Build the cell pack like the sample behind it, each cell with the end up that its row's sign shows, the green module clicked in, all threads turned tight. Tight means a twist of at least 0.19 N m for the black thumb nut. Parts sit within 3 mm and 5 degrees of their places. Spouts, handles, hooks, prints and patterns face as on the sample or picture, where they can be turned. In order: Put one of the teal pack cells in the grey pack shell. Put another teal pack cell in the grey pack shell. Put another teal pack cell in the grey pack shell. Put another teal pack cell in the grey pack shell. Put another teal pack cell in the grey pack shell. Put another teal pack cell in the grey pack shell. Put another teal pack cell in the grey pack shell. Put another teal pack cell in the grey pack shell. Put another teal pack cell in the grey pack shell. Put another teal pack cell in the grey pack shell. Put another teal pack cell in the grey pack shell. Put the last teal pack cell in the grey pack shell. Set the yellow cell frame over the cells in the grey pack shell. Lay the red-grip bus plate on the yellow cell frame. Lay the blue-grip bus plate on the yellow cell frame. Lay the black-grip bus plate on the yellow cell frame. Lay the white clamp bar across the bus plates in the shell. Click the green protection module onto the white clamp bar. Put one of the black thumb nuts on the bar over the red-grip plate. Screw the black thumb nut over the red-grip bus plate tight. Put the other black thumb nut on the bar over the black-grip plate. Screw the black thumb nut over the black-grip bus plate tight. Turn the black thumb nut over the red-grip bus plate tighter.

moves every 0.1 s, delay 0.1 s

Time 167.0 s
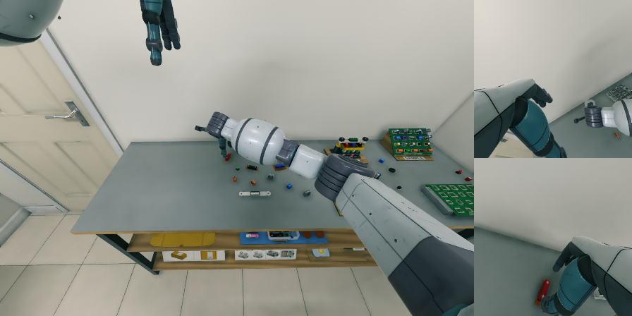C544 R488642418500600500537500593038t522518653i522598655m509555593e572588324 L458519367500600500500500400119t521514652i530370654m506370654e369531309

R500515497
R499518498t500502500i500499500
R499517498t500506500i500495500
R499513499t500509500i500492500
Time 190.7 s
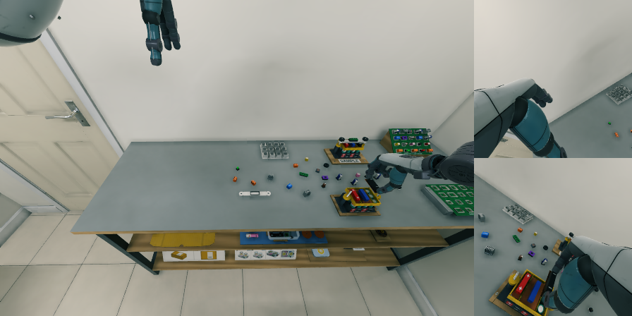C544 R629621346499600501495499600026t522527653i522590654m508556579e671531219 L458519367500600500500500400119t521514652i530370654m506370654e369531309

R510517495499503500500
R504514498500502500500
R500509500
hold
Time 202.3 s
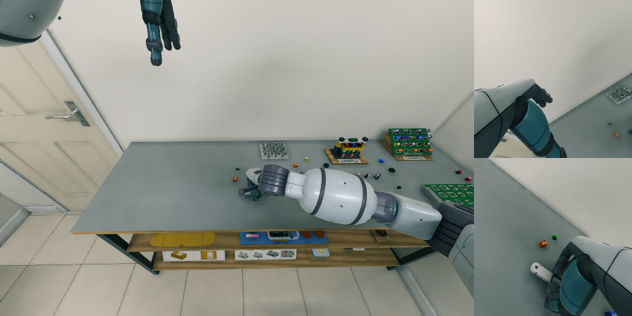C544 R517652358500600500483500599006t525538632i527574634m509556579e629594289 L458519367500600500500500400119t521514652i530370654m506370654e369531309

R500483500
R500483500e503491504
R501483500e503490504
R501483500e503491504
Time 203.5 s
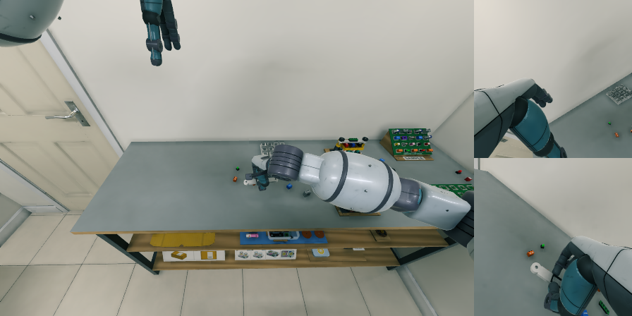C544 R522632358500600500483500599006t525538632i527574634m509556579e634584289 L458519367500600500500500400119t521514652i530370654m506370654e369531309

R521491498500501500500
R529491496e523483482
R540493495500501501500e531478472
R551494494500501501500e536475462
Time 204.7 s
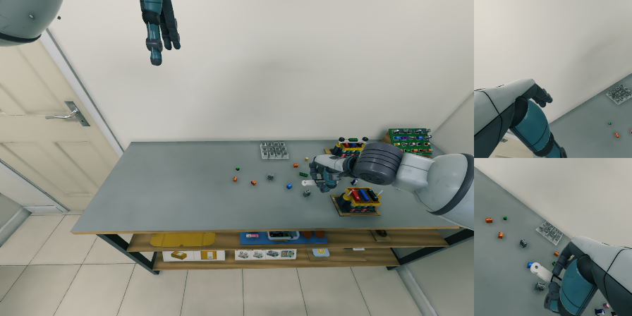C544 R580626350499600500488500599006t525538632i527574635m509556579e666555248 L458519367500600500500500400119t521514652i530370654m506370654e369531309

R558498494500502500500
R557498494
R556498494500501500500
R551499494500501500500
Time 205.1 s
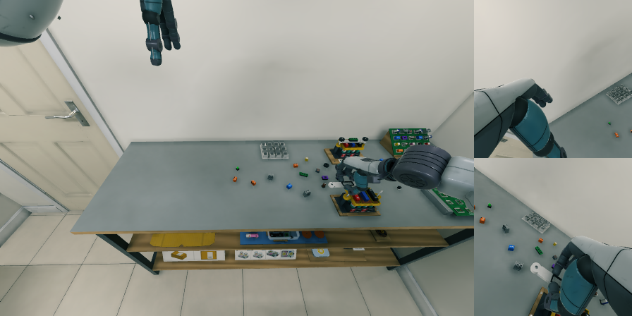C544 R604626347499600500490500599006t525538632i527574635m509556579e670542231 L458519367500600500500500400119t521514652i530370654m506370654e369531309

R542500495500502500500
R532503496
R520508497
R511510499
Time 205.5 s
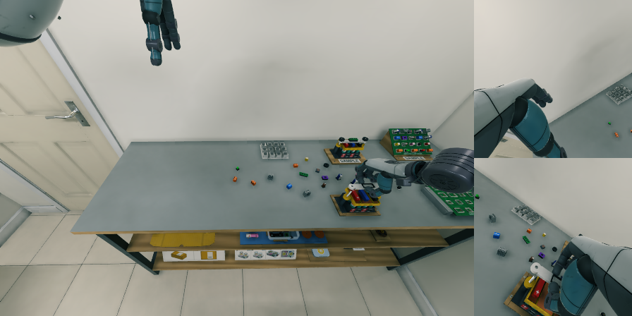C544 R620626345499600500492500600006t525538632i527574635m509556579e671534222 L458519367500600500500500400119t521514652i530370654m506370654e369531309

R504507500
hold
hold
hold
R499502499
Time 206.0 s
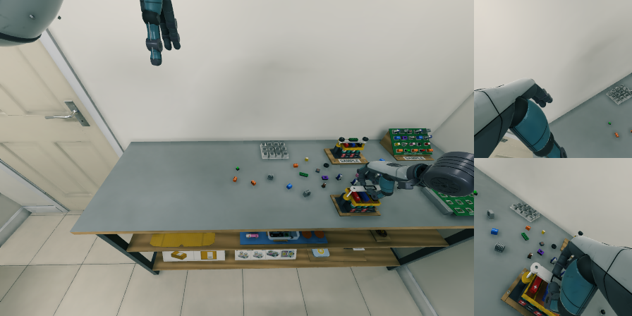C544 R622628345499600500492500600006t525538632i527574635m509556579e671534221 L458519367500600500500500400119t521514652i530370654m506370654e369531309

R498504499500501500500
R499506499
R499506499
R500505499
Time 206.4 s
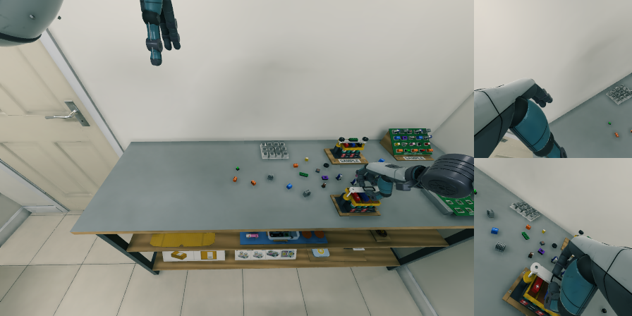C544 R621630344499600500493500600006t525538632i527574635m509556579e671535222 L458519367500600500500500400119t521514652i530370654m506370654e369531309

R500504500
R500503500
hold
hold
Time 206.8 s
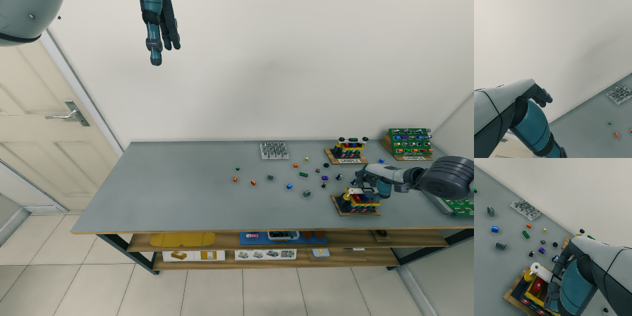C544 R621632344499600500493500600006t525538632i527574635m509556579e671535222 L458519367500600500500500400119t521514652i530370654m506370654e369531309

hold
R500503500499499500500t501506498m500500499
R500506501t501505499i500496499
R500509501t500502500i500499500m501500500
R500508500t500499500i500501500m500500501
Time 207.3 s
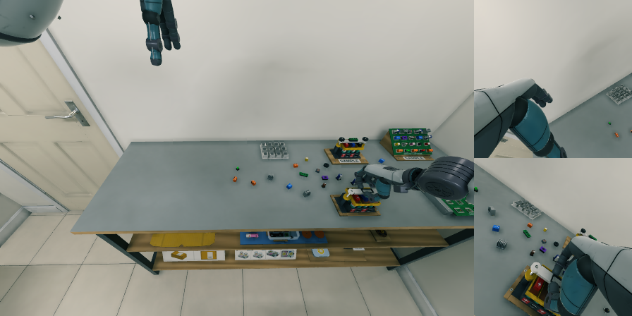C544 R621633344499600499492501600006t525539633i527574635m509556579e671536223 L458519367500600500500500400119t521514652i530370654m506370654e369531309

hold
Rt500498499i500501499
R500500500i500501500
Rt500496500i500503500
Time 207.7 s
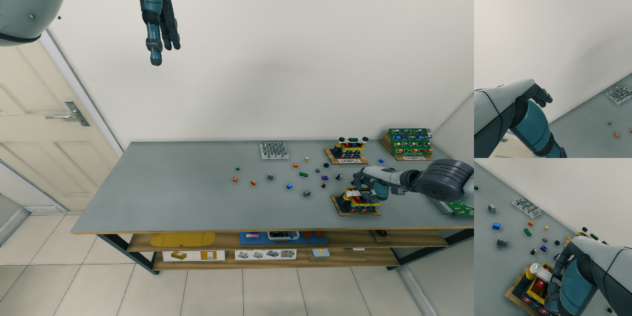C544 R621635344499600499492501600008t525537632i527575634m509556580e671536223 L458519367500600500500500400119t521514652i530370654m506370654e369531309

Rt500496500i499506500m500499504
Rt500497501i499506500m500500507
R500499500m500500507
R500494500i500502501m500500507
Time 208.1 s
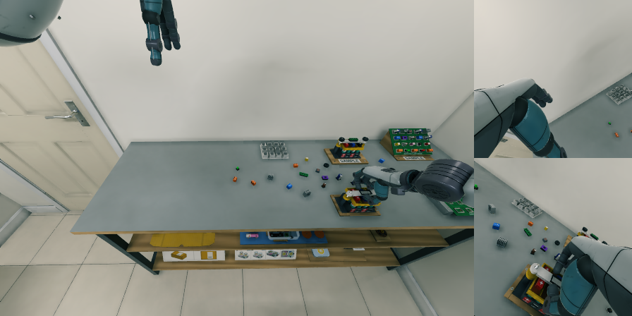C544 R621635344499600499492501600014t525533633i526581635m509555585e671537223 L458519367500600500500500400119t521514652i530370654m506370654e369531309

R500488501m500499506
R496480505500501500500m500499505
R491476510500503500500
R483480519500506500500
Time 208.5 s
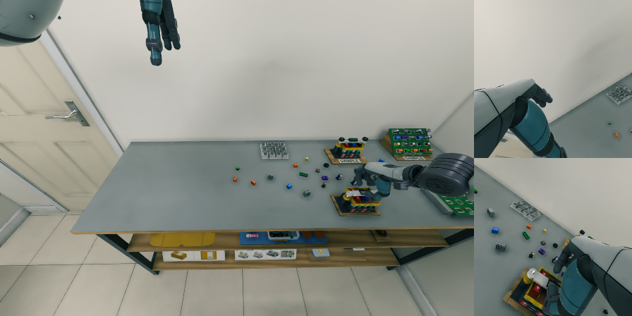C544 R620629346499600499493501600015t525533633i526582635m509554592e671536223 L458519367500600500500500400119t521514652i530370654m506370654e369531309

R475488527500508500500m500500501
R467496535500511500500
R464501538500512499500e490535549
R462503540500513499500
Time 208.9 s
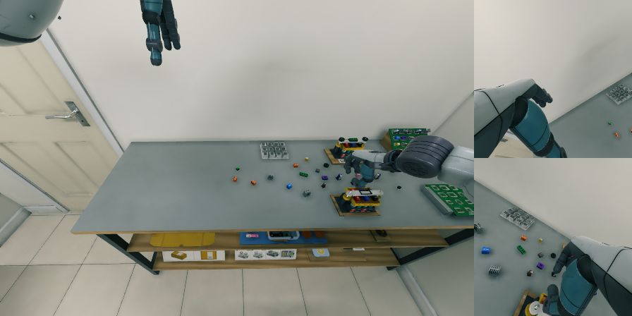C544 R609625357498600499506501600015t525533633i526582635m509554593e670544233 L458519367500600500500500400119t521514652i530370654m506370654e369531309

R461502540501513499500
R461506539501513499500
R463508538501512499500
R468514533500511499500
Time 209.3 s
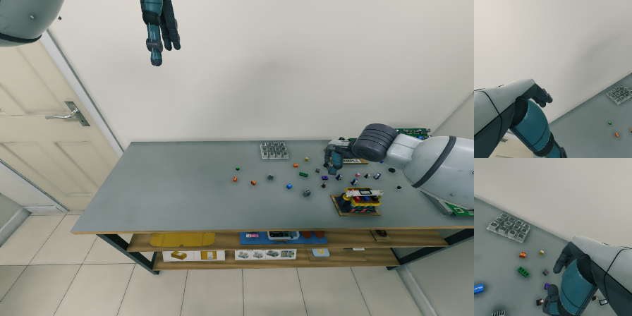C544 R594627374498600500524501597015t525533633i526582635m509554593e663559256 L458519367500600500500500400119t521514652i530370654m506370654e369531309

R474519526500509499500
R481525519501506499500e481519527
R487529513501504499500
R493532507501503499500
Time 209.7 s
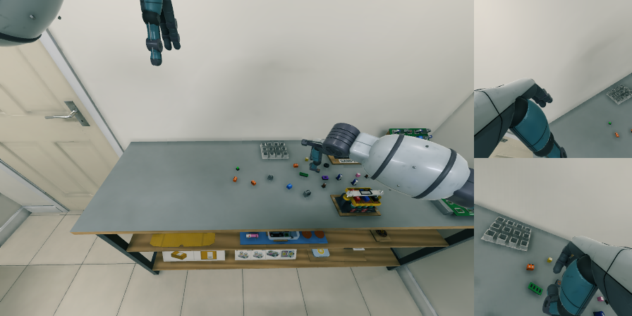C544 R584635384499600500535501594015t525533633i526582635m509554593e653570271 L458519367500600500500500400119t521514652i530370654m506370654e369531309

R497532503
R499527500
R500518500
R500508500
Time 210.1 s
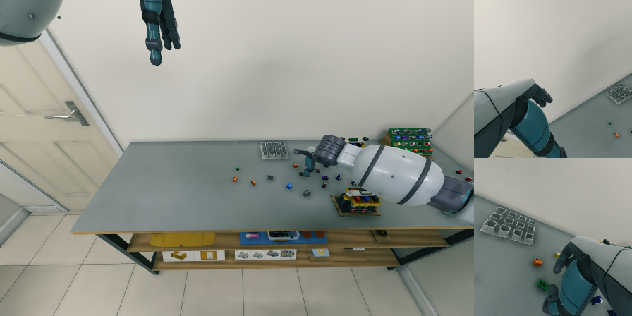C544 R583646385500600500537500593015t525533633i526582635m509554593e649576274 L458519367500600500500500400119t521514652i530370654m506370654e369531309

hold
hold
hold
R500505499
R500510499
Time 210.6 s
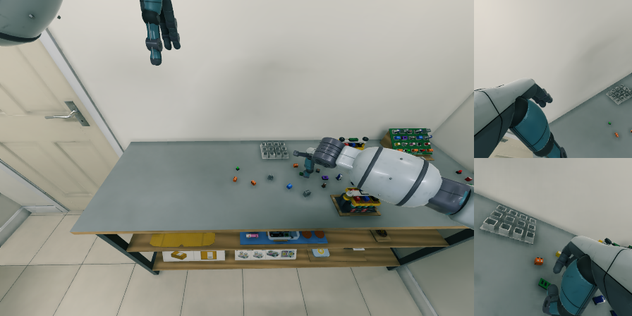C544 R583648385500600500537500593015t525533633i526582635m509554593e649577274 L458519367500600500500500400119t521514652i530370654m506370654e369531309

R499515499
R499516500
R500516499e497503501
R501513499
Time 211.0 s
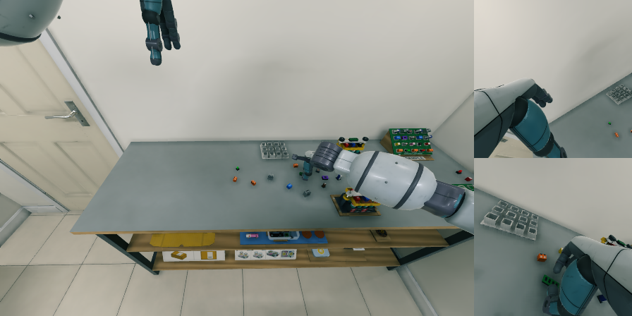C544 R582653385500600500537500593015t525533633i526582635m509554593e648579274 L458519367500600500500500400119t521514652i530370654m506370654e369531309

R501506500
hold
hold
hold
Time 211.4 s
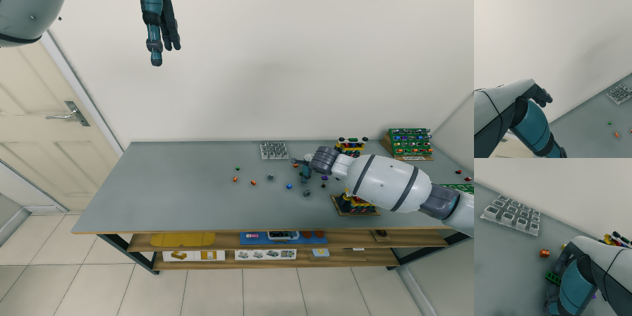C544 R583657385500600500537500593015t525533633i526582635m509554593e648580274 L458519367500600500500500400119t521514652i530370654m506370654e369531309

hold
R500501500
hold
R499502500
R499502500
R500503500
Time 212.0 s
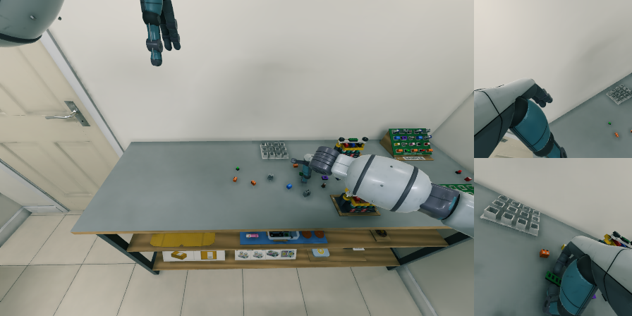C544 R583657385500600500537500593014t525533633i526582635m509554593e648580274 L458519367500600500500500400119t521514652i530370654m506370654e369531309

R500500500i499501500
hold
hold
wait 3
Rt499503500i500497500
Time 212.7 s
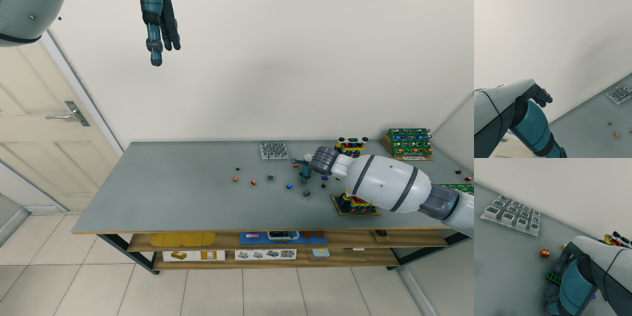C544 R583657385500600500537500593015t525533633i526583635m509554593e648580274 L458519367500600500500500400119t521514652i530370654m506370654e369531309

Rt500505500i501495500
hold
Rt500503500i500495500
Ri500495500
hold
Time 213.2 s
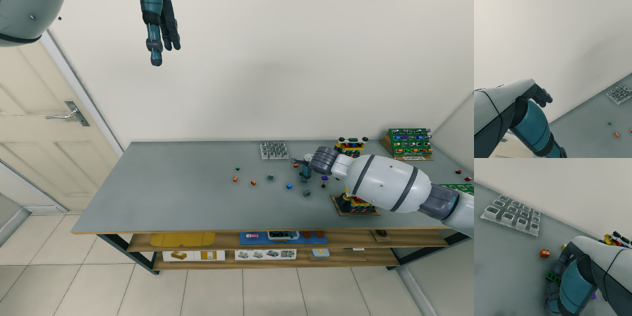C544 R583657385500600500537500593008t524538633i526578635m509554593e648580274 L458519367500600500500500400119t521514652i530370654m506370654e369531309

Rt500502500i501495500
Rt500503500i501495500
Rt500504500
R500501500t500501499i500499499
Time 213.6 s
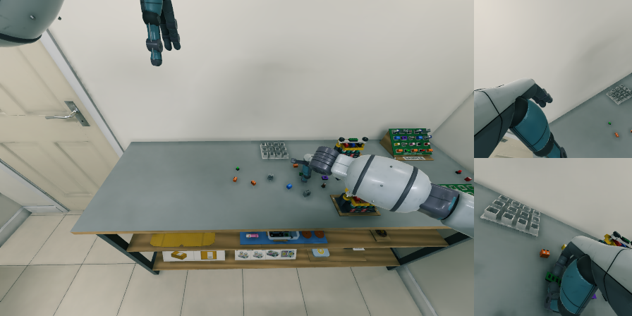C544 R583657385500600500537500593004t524539633i527573635m509554593e648580274 L458519367500600500500500400119t521514652i530370654m506370654e369531309

Rt500503498i500498498m500500497
Rm500499496
R500501500t501505498i501496498
R500501500t501504499i501496499m500500496
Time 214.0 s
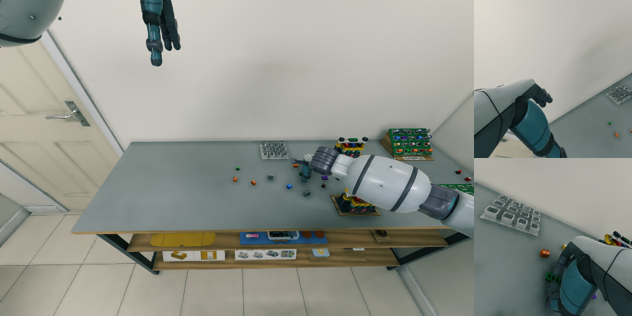C544 R583657385500600500537500593003t524540633i527572635m509554591e648580274 L458519367500600500500500400119t521514652i530370654m506370654e369531309

R500502500m500500496
Rm500500496
R500501500m500500496
hold
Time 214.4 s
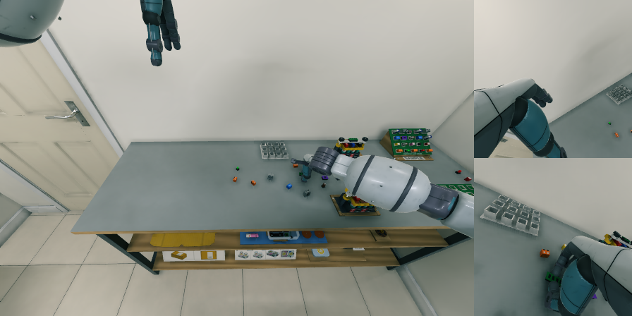C544 R583657385500600501537500593002t524540633i527572635m509554586e648580274 L458519367500600500500500400119t521514652i530370654m506370654e369531309

Rm500500496
hold
Rm500501497
hold
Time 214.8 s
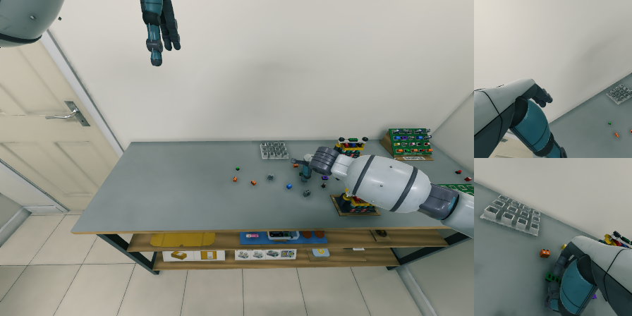C544 R583657385500600500537500593002t524540633i527572635m509554581e648580274 L458519367500600500500500400119t521514652i530370654m506370654e369531309

hold
R500497500m500501498
R500492500
R500487500
R500485500
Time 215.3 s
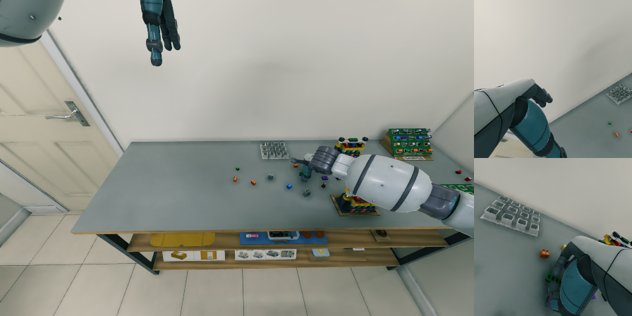C544 R583656385500600500537500593003t524540633i527572635m509555579e648580274 L458519367500600500500500400119t521514652i530370654m506370654e369531309

R500484500
R500484500
R500484500
R500484500
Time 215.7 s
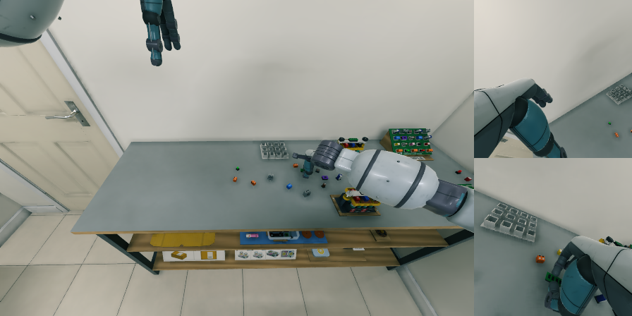C544 R583649385500600500537500593003t524540633i527572635m509555578e649578274 L458519367500600500500500400119t521514652i530370654m506370654e369531309

R500484501
R500485501
R500485500e502491502
R501485498499500500500
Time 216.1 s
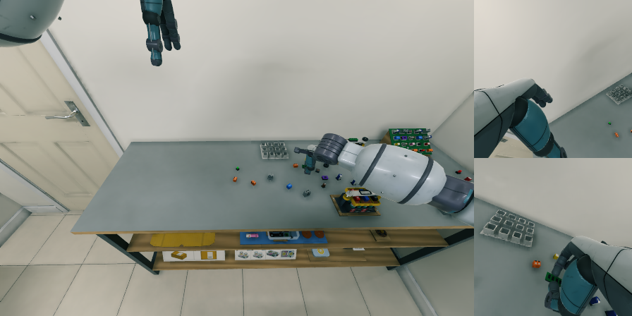C544 R583643385500600501537500593003t524540633i527572635m509555578e650576274 L458519367500600500500500400119t521514652i530370654m506370654e369531309

R503484498
R504485497
R505486496500499500500
R506487494500498500500
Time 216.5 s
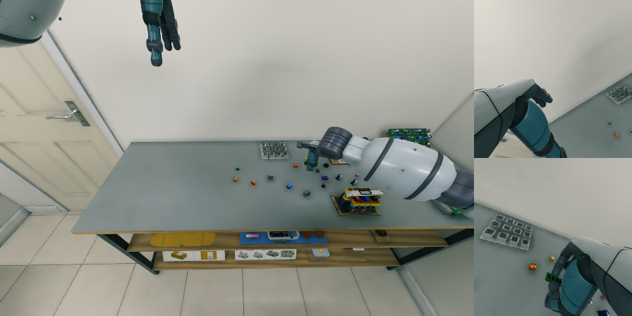C544 R584637384500600500537500593003t524540633i527572635m509555578e651572273 L458519367500600500500500400119t521514652i530370654m506370654e369531309

R507488493500498500500
R509488492500498500500
R511488489500498500500
R515488485500497500500
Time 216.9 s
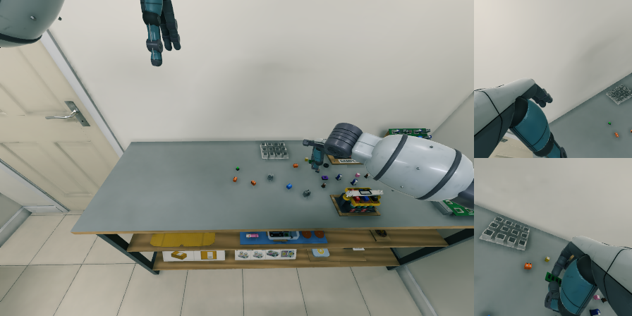C544 R586631382500600500535500594003t524540633i527572635m509555578e654569270 L458519367500600500500500400119t521514652i530370654m506370654e369531309

R524489477500495500500
R532491470500493501500
R538493464500492501500
R540495462500491501500
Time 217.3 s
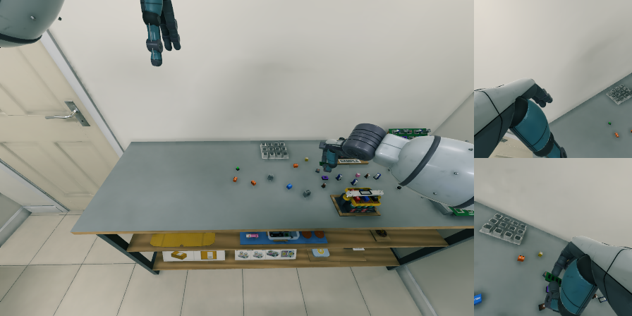C544 R595627373500600500528500596003t524540633i527572635m509555578e662561257 L458519367500600500500500400119t521514652i530370654m506370654e369531309

R541496461499491501500
R540496462499491501500
R537497465500492500500
R532498469500493500500
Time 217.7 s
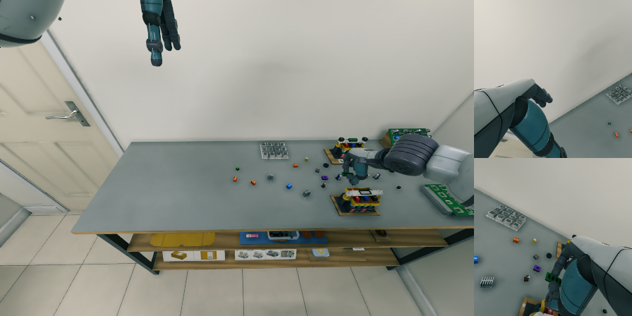C544 R612625357500600500515500599003t524540633i527572635m509555578e669546235 L458519367500600500500500400119t521514652i530370654m506370654e369531309

R526502475499494501500
R520506482499495501500
R512511489
R506512495
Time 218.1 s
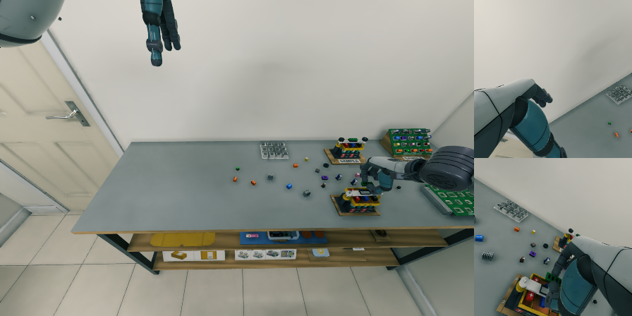C544 R623625346500600500506500600003t524540633i527572635m509555578e671534222 L458519367500600500500500400119t521514652i530370654m506370654e369531309

R502508498
R500503499500500500500
hold
hold
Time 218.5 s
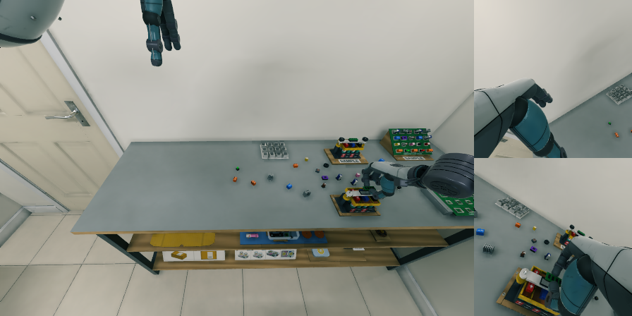C544 R624629344499600500506500600003t524540633i527572635m509555578e671533221 L458519367500600500500500400119t521514652i530370654m506370654e369531309

R500504501500499500500
R501508501499499500500
R501510501
R500509501
